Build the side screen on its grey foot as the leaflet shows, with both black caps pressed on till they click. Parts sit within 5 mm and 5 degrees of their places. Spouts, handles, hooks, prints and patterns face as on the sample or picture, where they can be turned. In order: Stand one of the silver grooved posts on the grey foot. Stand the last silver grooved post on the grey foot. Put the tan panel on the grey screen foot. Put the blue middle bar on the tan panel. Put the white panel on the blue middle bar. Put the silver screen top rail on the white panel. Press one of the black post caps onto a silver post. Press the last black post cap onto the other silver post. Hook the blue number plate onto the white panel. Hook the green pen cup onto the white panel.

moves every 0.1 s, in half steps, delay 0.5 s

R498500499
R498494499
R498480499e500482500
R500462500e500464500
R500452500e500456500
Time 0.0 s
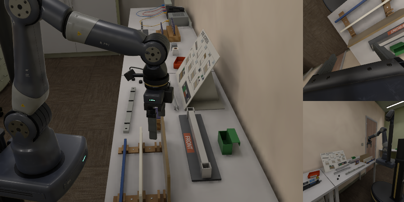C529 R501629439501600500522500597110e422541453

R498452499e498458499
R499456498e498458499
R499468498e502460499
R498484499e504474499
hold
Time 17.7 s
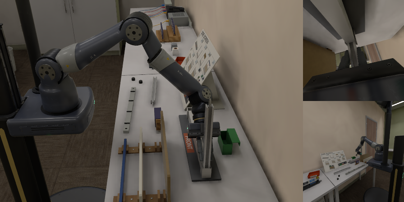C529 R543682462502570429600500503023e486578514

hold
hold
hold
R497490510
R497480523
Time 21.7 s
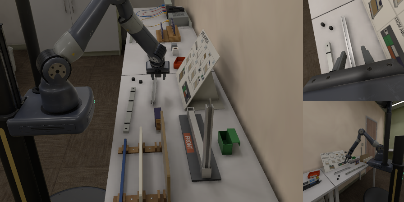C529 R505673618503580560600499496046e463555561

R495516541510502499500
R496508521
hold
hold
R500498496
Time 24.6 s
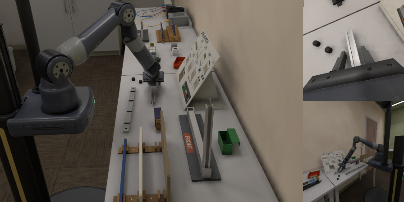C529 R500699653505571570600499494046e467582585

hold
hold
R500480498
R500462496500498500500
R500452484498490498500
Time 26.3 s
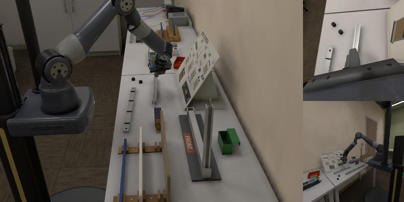C529 R503679636481580557595499533000e468567572

R495482527506516501534
R494480537508522501500
R493484545510526501500
R495490545512528503500
R497500541512528501500
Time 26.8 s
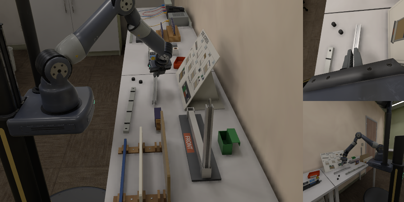C529 R503679636481580557595499533007e468567572

R500510532510526499500
R498520520506520499500
R499522508504514500500
R498514502
hold
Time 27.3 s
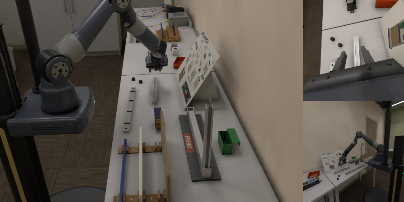C529 R501675647493575566599499512045e464565575

R500498498
hold
R500500498
R498510498
R498526498
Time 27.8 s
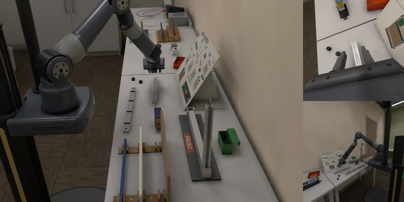C529 R501680652504571570600499495045e463568579

R498544498
R500558498
R500558498
R498550496
R498536498
R498526498
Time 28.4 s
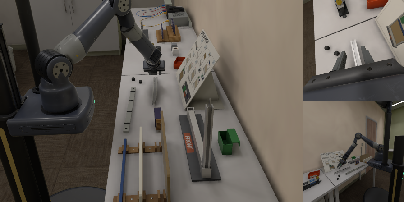C529 R501684652504571570600499495045e464570580

R500512498
hold
R500498498
R498498498500500500460
R498498498500500500460
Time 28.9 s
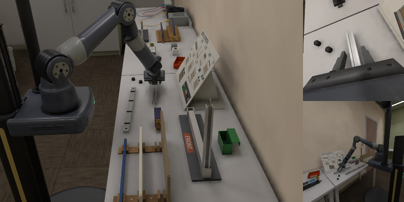C529 R501697652504571570600499496045e468581584

R498498498500500500460
R498498498500500500467
hold
hold
hold
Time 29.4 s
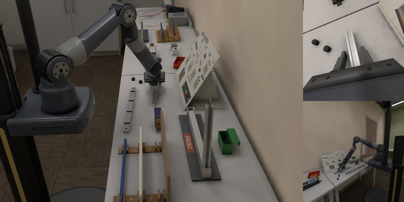C529 R502699652504571570600499496038e468583584

hold
R500480498
R500462496
R500452486496492500500
R499450472490480501500
R500450454486468500500
R502452437482458498500
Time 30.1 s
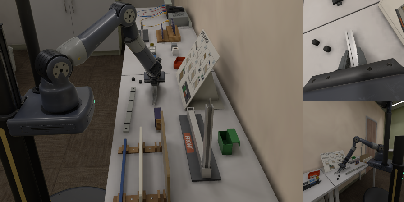C529 R501698652504571570600499496023e468583584

R505454427479450496500
R507456425479448495500
R509458422479448493500
R511460422479448491500
R513462426480450488500
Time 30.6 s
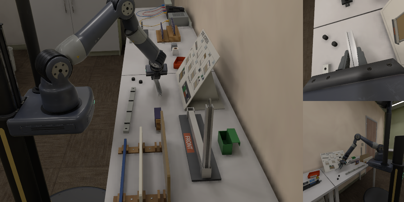C529 R502686645492576565599499513023e467573578

R513464426482448486500
R515466428486448486500
R517466429486448486500
R517468429488448483500
R520468431490448481500
